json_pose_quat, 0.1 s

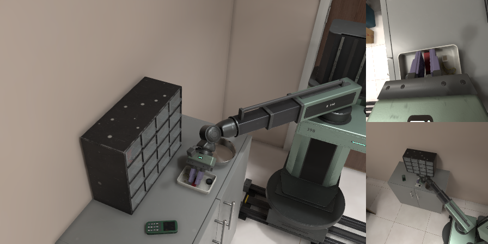R 683 -404 27, 72 0 -69, 0 -100 0, 16. Base. Camera 1527 -56 1035, -71 -33 -63, -44 90 1
{"arm": {"position": [0.683, -0.404, 0.027], "rotation": [0.001, 0.919, 0.001, 0.394], "gripper": 0.016}, "base": [0.000, 0.000, 0.000]}

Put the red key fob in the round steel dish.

{"arm": {"position": [0.683, -0.404, 0.035], "gripper": 0.000}}
